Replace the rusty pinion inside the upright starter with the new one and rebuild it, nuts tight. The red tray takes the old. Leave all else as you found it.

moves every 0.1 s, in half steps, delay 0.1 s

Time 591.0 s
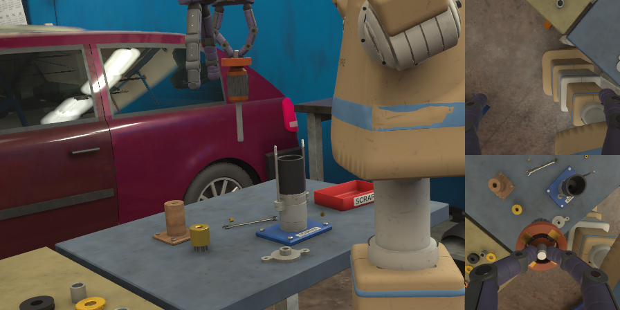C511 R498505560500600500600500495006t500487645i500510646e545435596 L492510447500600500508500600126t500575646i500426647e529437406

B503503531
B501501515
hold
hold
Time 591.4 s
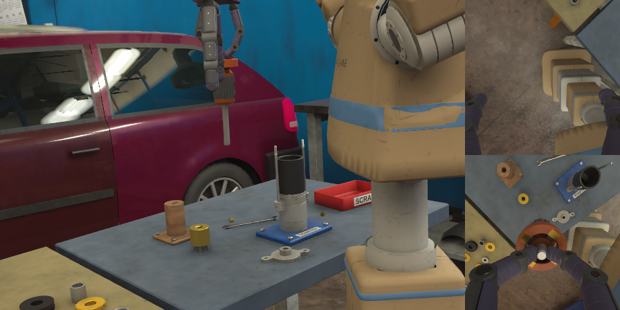C511 R495505556500600500600500499006t500487645i500510646e539435594 L494510443500600500504500600126t500575646i500426647e534437402

hold
hold
hold
hold
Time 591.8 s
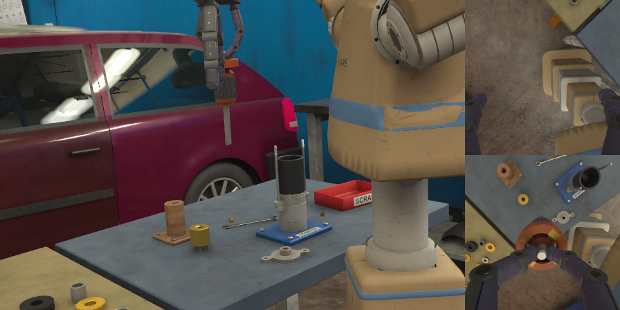C511 R495505556500600500600500499006t500487645i500510646e539435594 L494510444500600500504500600126t500575646i500426647e534437403

hold
R498498506
R490504511
R477514522
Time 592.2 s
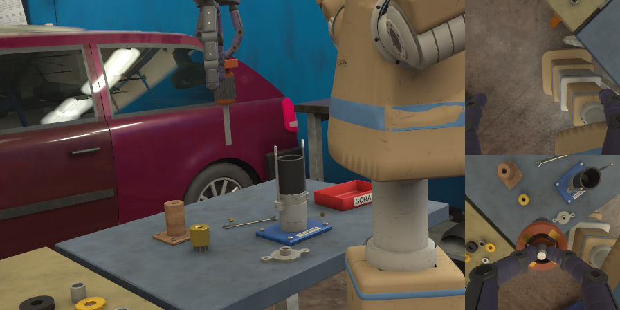C511 R493506558500600500600500499006t500487645i500510646e538436594 L494510444500600500504500600126t500575646i500426647e534437403

R467524533
R454534547
R444544556
R439548559
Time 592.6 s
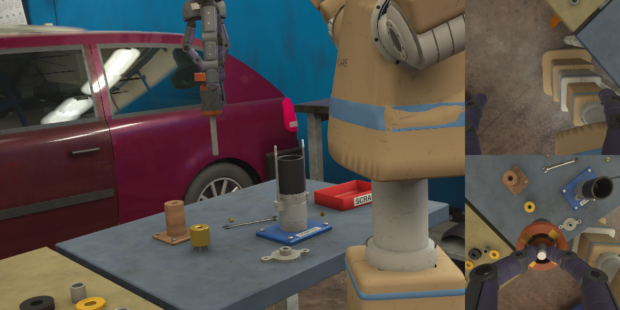C511 R482516569501600500600499499006t500487645i500510646e532440597 L494510444500600500504500600126t500575646i500426647e534437403

R435550562
R435548562
R436548560
R439546559
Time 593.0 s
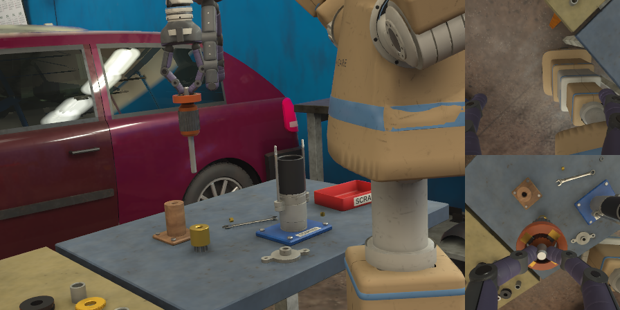C511 R470527580501600499600499499006t500487645i500510646e523448598 L494510444500600500504500600126t500575646i500426647e534437403

R442544556
R452540545e455548495
R465534532e462548499
R481524519
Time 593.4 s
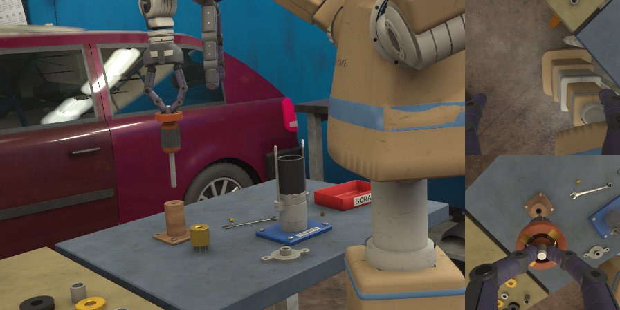C511 R459537591501600500600499499006t500487645i500510646e514458598 L494510444500600500504500600126t500575646i500426647e534437403

R494514506
R500502500
hold
hold
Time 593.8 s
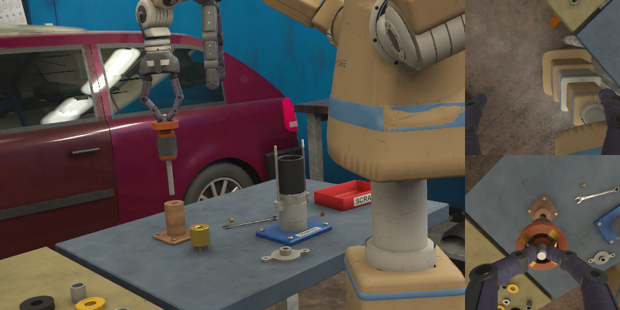C511 R457540592500600500600500499006t500487645i500510646e513460598 L494510444500600500504500600126t500575646i500426647e534437403

hold
hold
hold
R506492496
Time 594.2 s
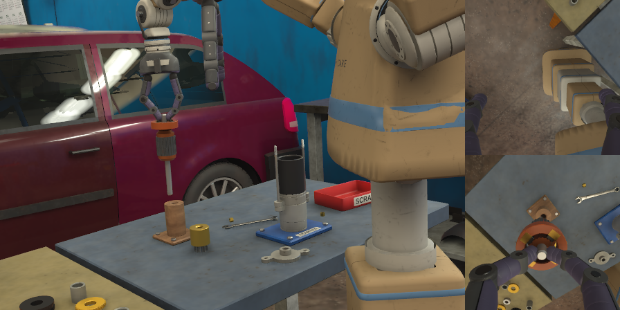C511 R457540592500600500600500499006t500487645i500510646e513460598 L494510444500600500504500600126t500575646i500426647e534437403

hold
hold
hold
R504498499
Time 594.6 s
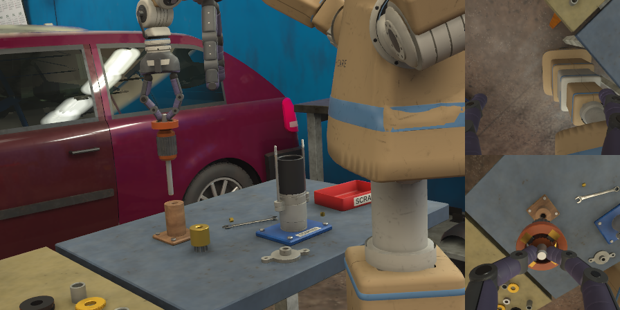C511 R458540592500600500600500499006t500487645i500510646e513460599 L494510444500600500504500600126t500575646i500426647e534437403

R509504499
R511510500
R511514500
R508512501
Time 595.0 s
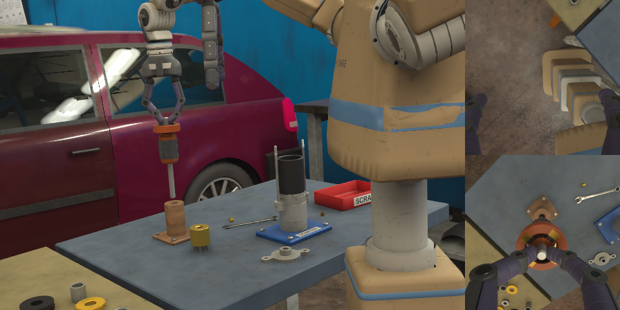C511 R459544592500600500600500499006t500487645i500510646e513461601 L494510444500600500504500600126t500575646i500426647e534437403

R504506499
R503500499
R503496497
hold
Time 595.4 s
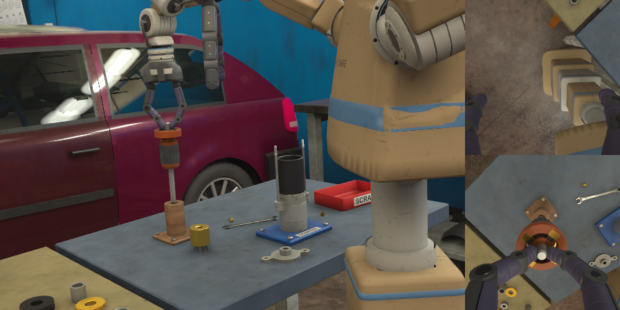C511 R459545592500600500600500499006t500487645i500510646e513462602 L494510444500600500504500600126t500575646i500426647e534437403

hold
hold
R503498499
R503502499
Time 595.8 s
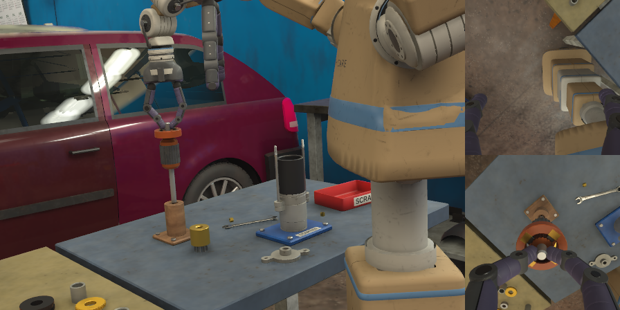C511 R459546592500600500600500499006t500487645i500510646e513462602 L494510444500600500504500600126t500575646i500426647e534437403

R505504498
R505504498e490516503
R503502499
R504498499
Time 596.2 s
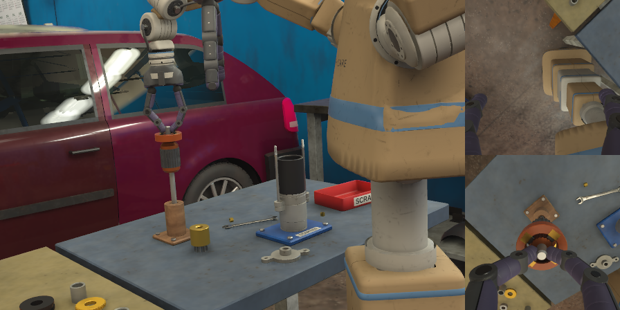C511 R459548592500600500600500499006t500487645i500510646e512465603 L494510444500600500504500600126t500575646i500426647e534437403

hold
R503492497
hold
R503496497
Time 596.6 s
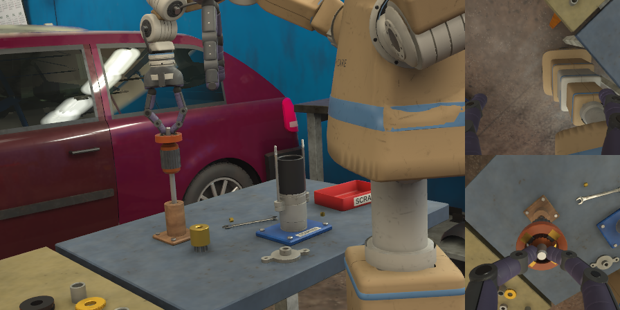C511 R459548592500600500600500499006t500487645i500510646e512465603 L494510444500600500504500600126t500575646i500426647e534437403

R503504499
R503518499
R503534499
R503548499
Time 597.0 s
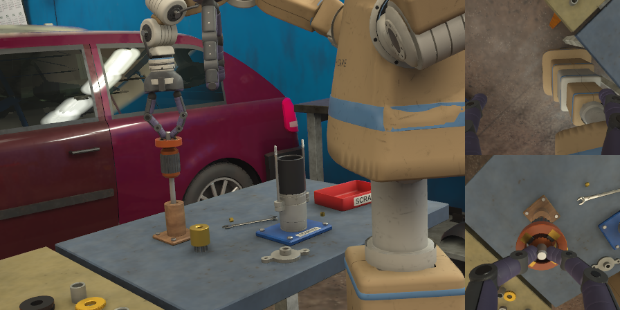C511 R459553592500600500600500499006t500487645i500510646e511468604 L494510444500600500504500600126t500575646i500426647e534437403

R501548498e483544507
R501542498e485540505
R503526499e488524498
R503512499e493510495
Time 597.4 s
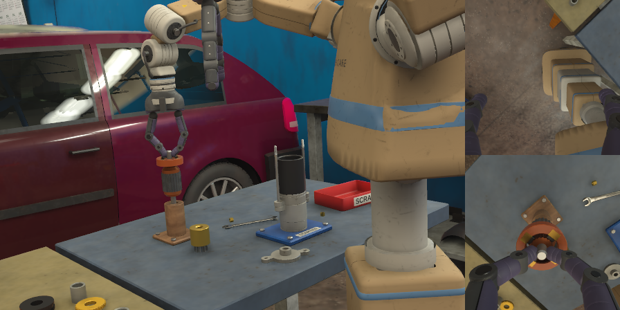C511 R458564592500600500600500499006t500487645i500510646e509475606 L494510444500600500504500600126t500575646i500426647e534437402

R503504497
R505502498
hold
hold
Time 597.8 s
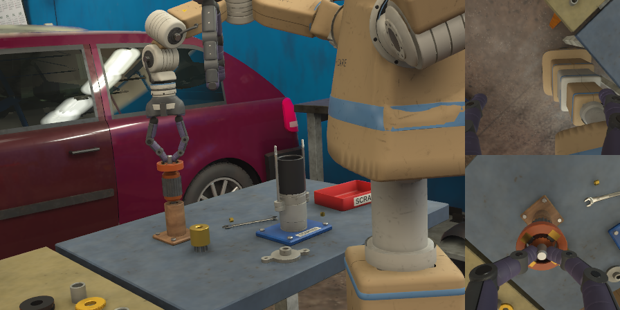C511 R458565592500600500600500499006t500488645i500510646e509476606 L494510444500600500504500600126t500575646i500426647e534437402

hold
R503498499
hold
R503498499
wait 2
R503494499
hold
R503494499
hold
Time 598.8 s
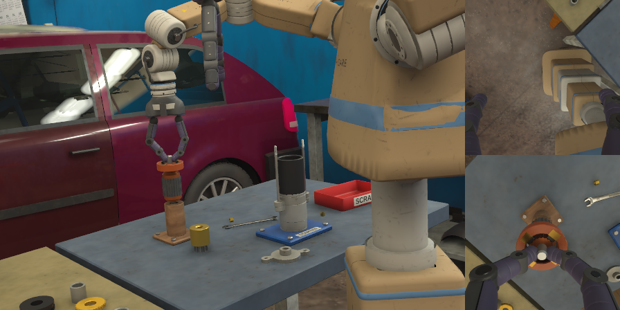C511 R458565592500600500600500499006t500488645i500510646e508476606 L494510444500600500504500600126t500575646i500426647e534437403

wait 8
R503496499t500519491i500471484
Rt500508497i500488495
Rt500499500i500501500
Rt500497500i500503500
Rt500496500i500504500
Rt500484500i500517500
Rt500483500i500515500
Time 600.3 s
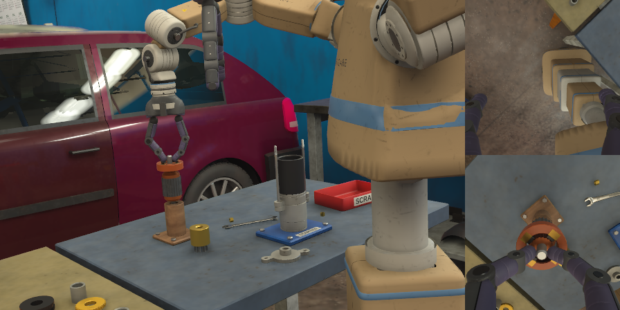C511 R458565592500600500600500499015t500483646i500514647e508476606 L494510444500600500504500600126t500575646i500426647e534437403

Rt500490500i500513500
Rt500499500
Ri500501500
hold
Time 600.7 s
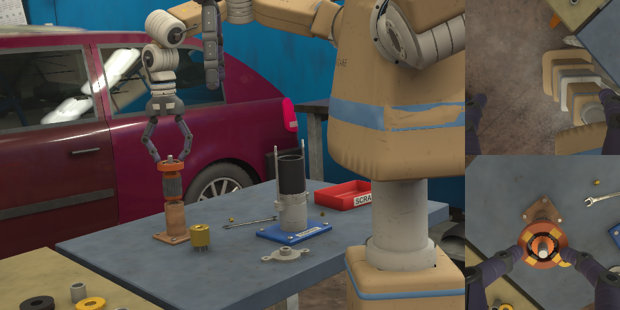C511 R458565592500600500600500499042t500470646i500529647e508476606 L494510444500600500504500600126t500575646i500426647e534437403

hold
hold
R504492499
R504482499
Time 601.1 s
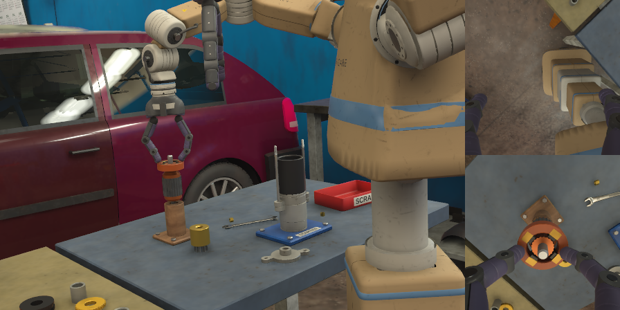C511 R458564592500600500600500499040t500471646i500528647e509475606 L494510444500600500504500600126t500575646i500426647e534437403

R503462499
R503446499
R503450497
R505466498
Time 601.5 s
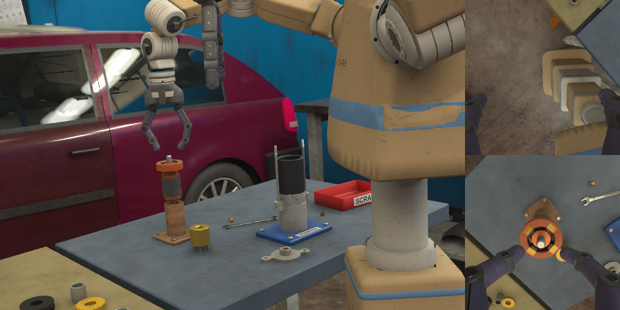C511 R458556592500600500600500499040t500471646i500528647e510471605 L494510444500600500504500600126t500575646i500426647e534437403

R504482499
R502492501
hold
hold
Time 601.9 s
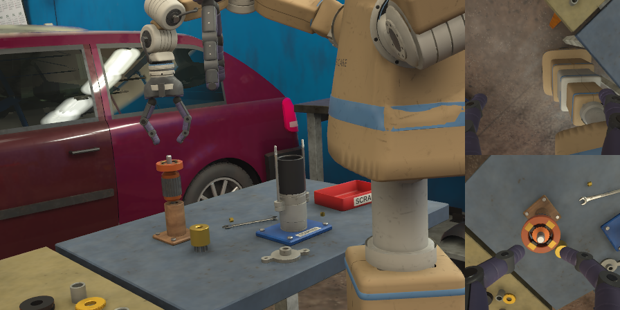C511 R458554592500600500600500499040t500471646i500528647e510470605 L494510444500600500504500600126t500575646i500426647e534437403

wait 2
B500500497
B498499486
B496499471
B495499456
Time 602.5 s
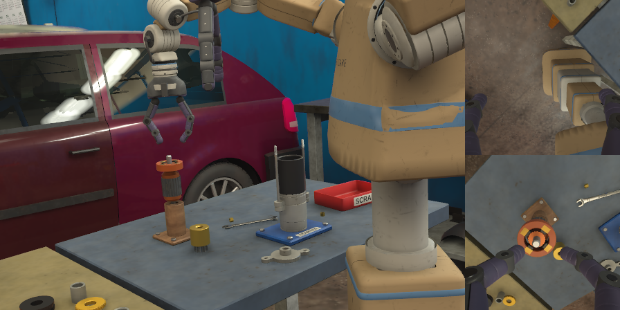C511 R465554599500600500600500493040t500471646i500528647e516470608 L492510449500600500510500600126t500575646i500426647e530437404

B494498444
B493498436
B492498432
B492498432
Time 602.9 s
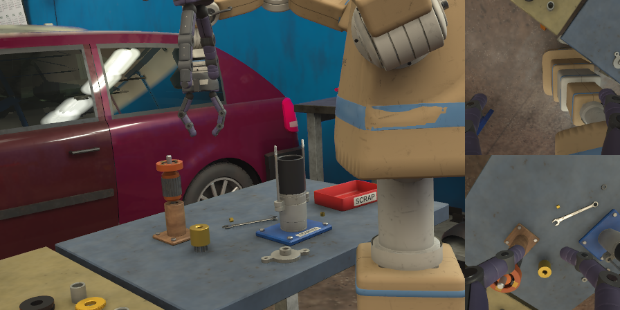C511 R485554616500600500597500476040t500471646i500528647e539470616 L487510463500600500526500596126t500575646i500426647e517437414

R503496497 B492497435
B493498444
B495498458
B497499473
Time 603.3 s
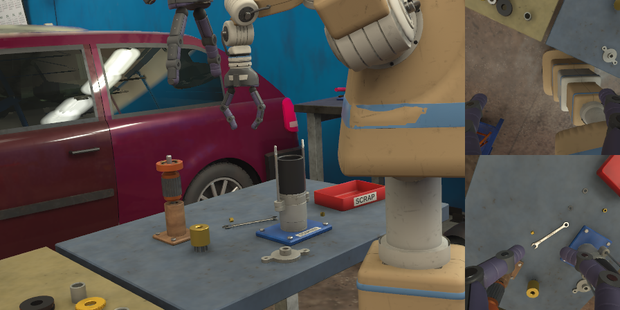C511 R509554629500600500592500460040t500471646i500528647e562470621 L485510479500600500542500591126t500575646i500426647e506437425

B499500489
hold
hold
hold
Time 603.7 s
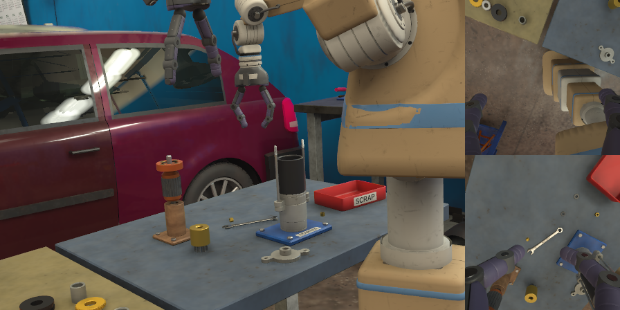C511 R512554630500600500591500459040t500471646i500528647e564470621 L484510480500600500544500590126t500575646i500426647e505437427

hold
hold
hold
R504496495t500499500i500501500
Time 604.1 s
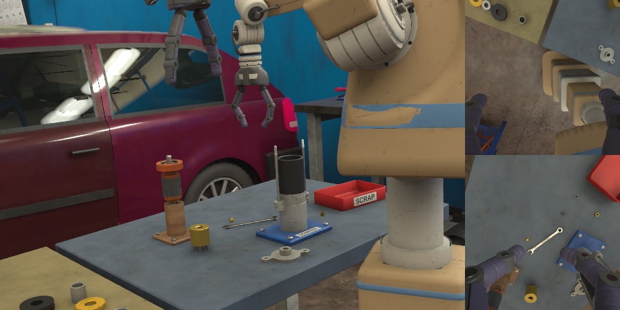C511 R512554630500600500591500459040t500471646i500528647e565470621 L485510480500600500544500590126t500575646i500426647e505437427

R509494482t500487500i500513500
R515492463t500482500i500518500
R527488435
R538484412
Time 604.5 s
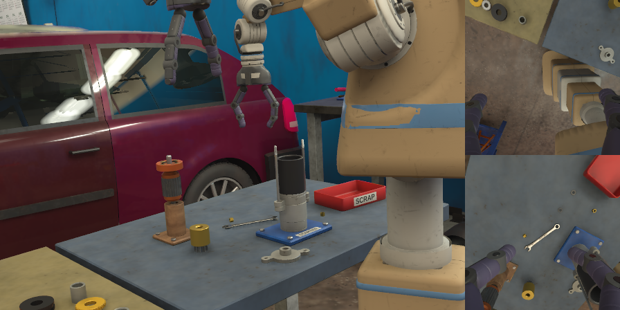C511 R515553623500600500591500459071t500455646i500543647e568468623 L485510480500600500544500590126t500575646i500426647e505437427

R543480398e518476498
R545482393e510470489
R544488395e501476485
R543500396
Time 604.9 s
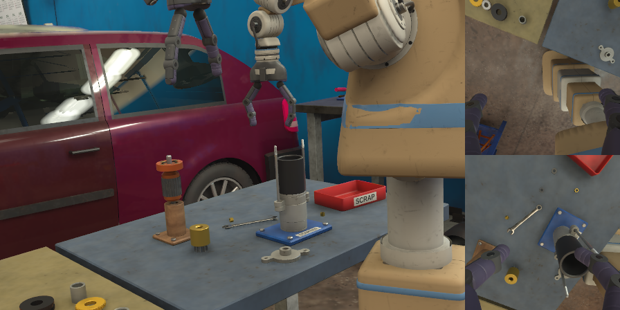C511 R525550598499600501591501459076t500453646i500546647e571463621 L485510480500600500544500590126t500575646i500426647e505437427

R540530406
R534562423
R521578454
R510578478
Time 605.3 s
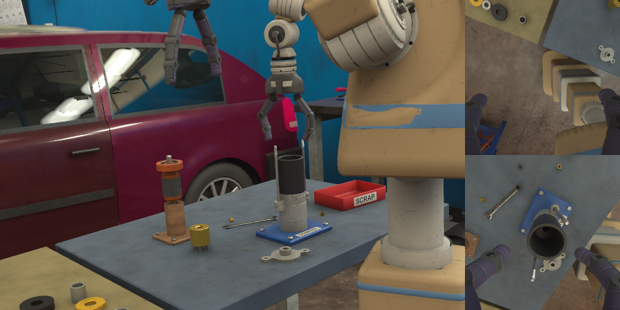C511 R530561585500600501591501459076t500453646i500546647e564468620 L485510480500600500544500590126t500575646i500426647e505437427

R505562493
R503540497
R504518499
R503504499
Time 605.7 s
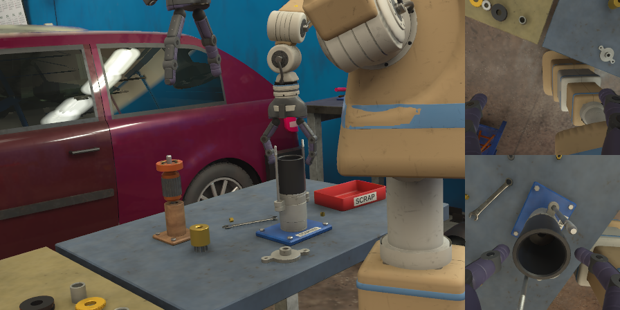C511 R530571585500600500591500459076t500453646i500546647e560475620 L485510480500600500544500590126t500575646i500426647e505437427

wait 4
R502498501
hold
hold
hold
Rt500505500i500495500
hold
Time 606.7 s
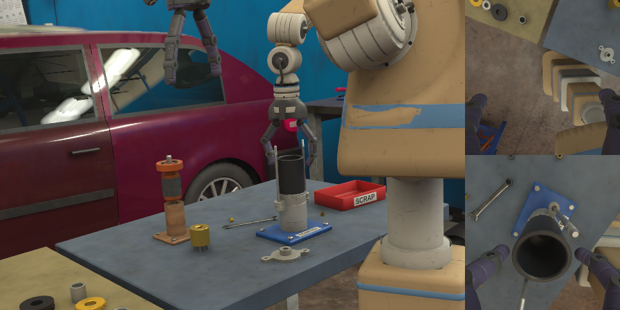C511 R530571585500600500591500459074t500454646i500545647e561475620 L485510480500600500544500590126t500575646i500426647e505437427

Rt500505500i500495500
Rt500505500i500495500
Rt500505500i500495500
Rt500505500i500495500
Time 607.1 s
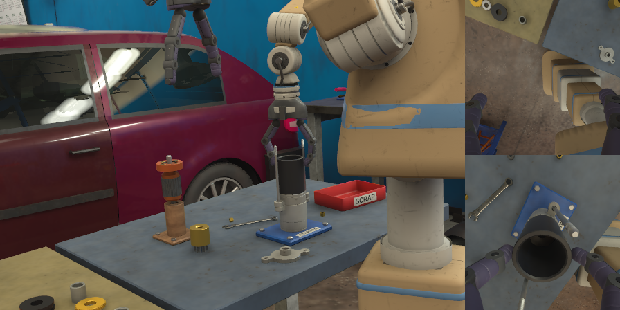C511 R530571585500600500591500459062t500460646i500539647e561475620 L485510480500600500544500590126t500575646i500426647e505437427

Rt500499500i500495500
Rt500505500i500492499
Rt500516497i500477495
Rt500527494i500465489
Rt500529492i500462487
Rt500529492i500460486
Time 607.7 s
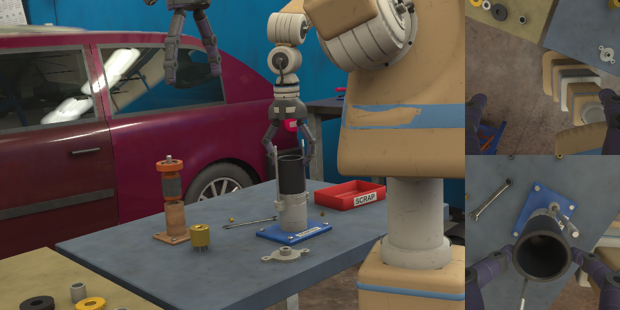C511 R530571585500600500591500459057t500463646i500536646e560475620 L485510480500600500544500590126t500575646i500426647e505437427

hold
hold
R503480499
R503460499
R503440499
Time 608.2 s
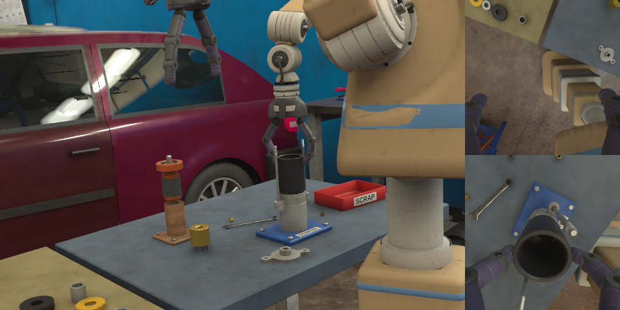C511 R530567585500600500591500459057t500463646i500536646e562473620 L485510480500600500544500590126t500575646i500426647e505437427

R503424499
R501420498
R503420499
R503412499e528446482
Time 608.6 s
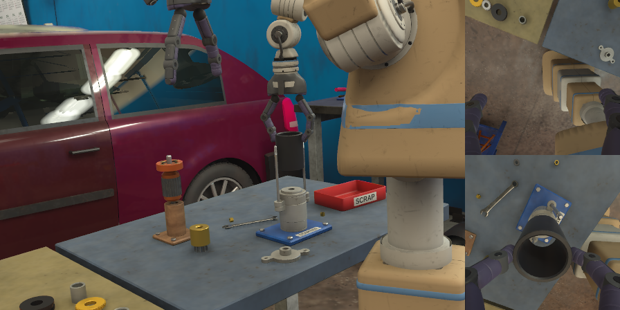C511 R530551585500600500591500459057t500463646i500536646e567464620 L485510480500600500544500590126t500575646i500426647e505437427

R497402497e530434470
R480410480500496500500e509442457
R459424460500492500500e480456444
R436458441500488500500e446478432
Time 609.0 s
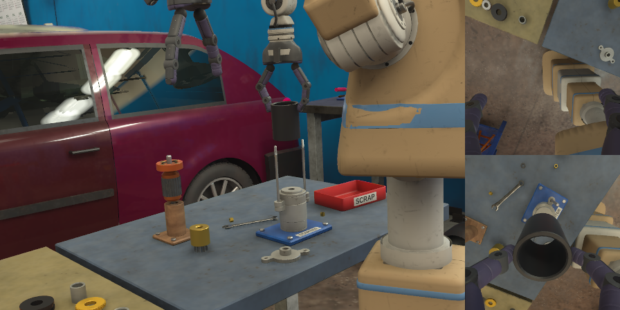C511 R524534580500600500593500462057t500463646i500536646e570452612 L485510480500600500544500590126t500575646i500426647e505437427

R426496433500484500500e427500430
R438540442500482500500e426524444
R452574455500482500500e431542463
R471594473499482502500e440560485
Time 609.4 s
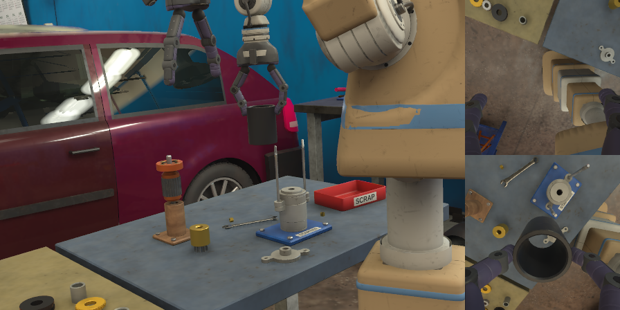C511 R511546568501600500597499475057t500463646i500536646e554456600 L484510480500600500544500590126t500575646i500426647e505437427

R483602483499484502500
R486606485499484502500
R486608485499484502500
R488606487499484502500
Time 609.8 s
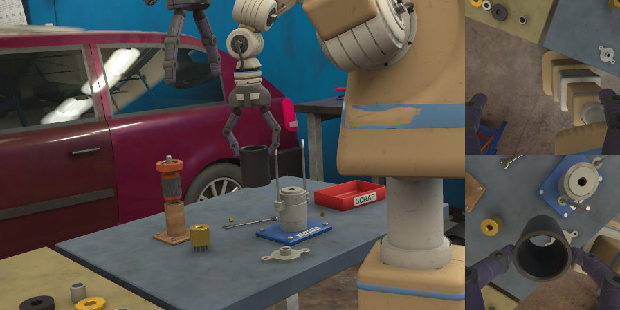C511 R507569565501600500599499487057t500463646i500536646e544471597 L485510480500600500544500590126t500575646i500426647e505437426

R489606488501484503500
R491598490501486503500
R494588494499488502500
R499562497499492502500
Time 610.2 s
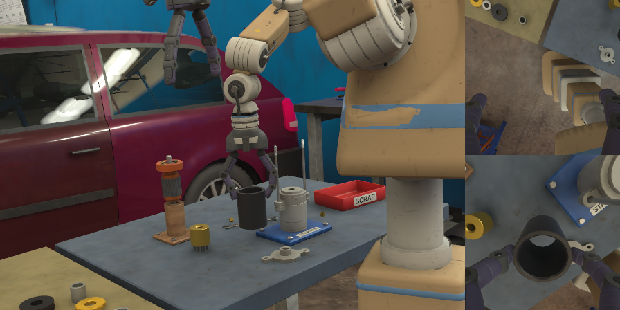C511 R504590563501600500600499496057t500463646i500536646e537486593 L484510480500600500544500590126t500575646i500426647e505437426

R503540499
R504514499
R504500501
hold
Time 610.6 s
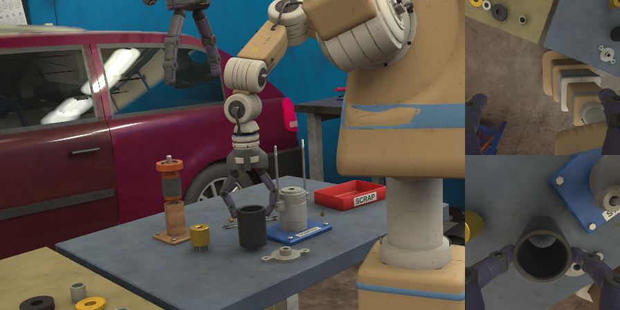C511 R504594562500600500600500497057t500463646i500536646e536491592 L485510480500600500544500590126t500575646i500426647e505437426

hold
R504494501
hold
R504498501
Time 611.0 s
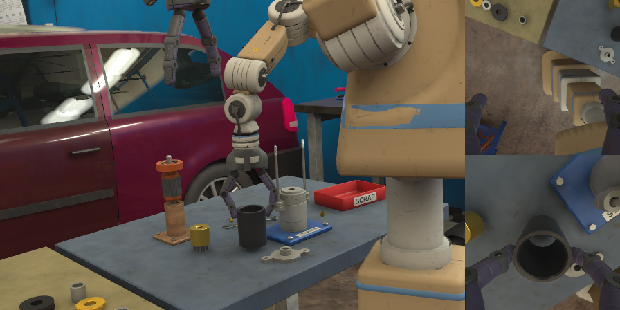C511 R504594563500600500600500497057t500463646i500536646e536491592 L484510480500600500544500590126t500575646i500426647e505437426

R503504499
R503508499e496502492
R502506501
R502502501
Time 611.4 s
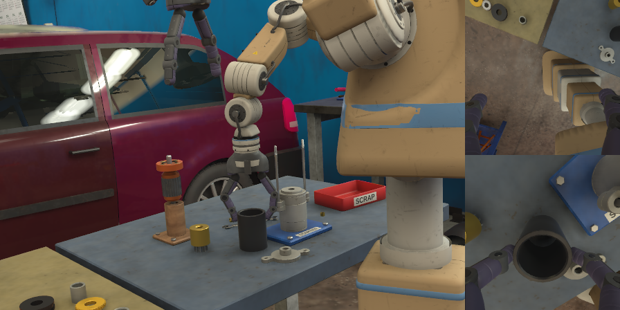C511 R504597563500600500600500497057t500463646i500536646e536492591 L484510480500600500544500590126t500575646i500426647e504437426

R504502499
hold
R502496501
hold
hold
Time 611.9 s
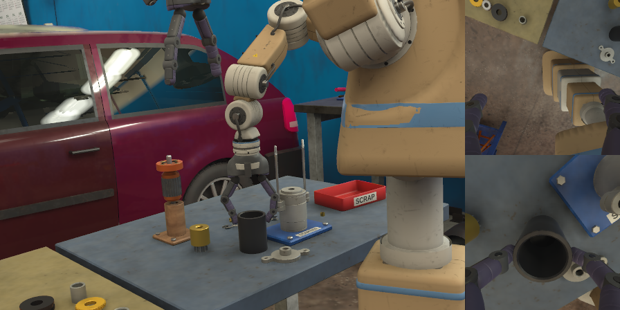C511 R504598563500600500600500497059t500462646i500538647e535492591 L485510480500600500544500590126t500575646i500426647e504437426

R502500501t500522495i500469491
Rt500507499i500489499
Rt500499500i500501500
Rt500497500i500503500
R504500499t500495500i500504500
Rt500491500i500509500
Ri500507500
Rt500496500
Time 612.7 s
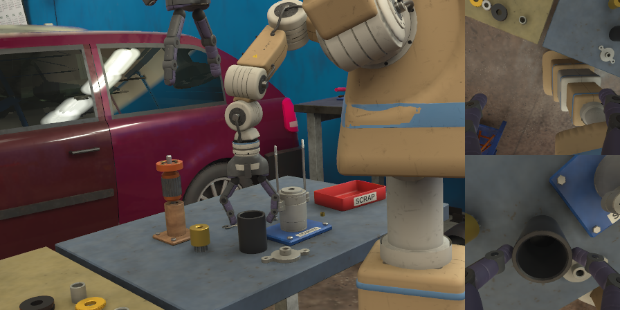C511 R504598563500600500600500497072t500455646i500544647e535493591 L484510480500600500544500590126t500575646i500426647e504437427

Ri500501500
hold
R502494501
R502484501
R504472501
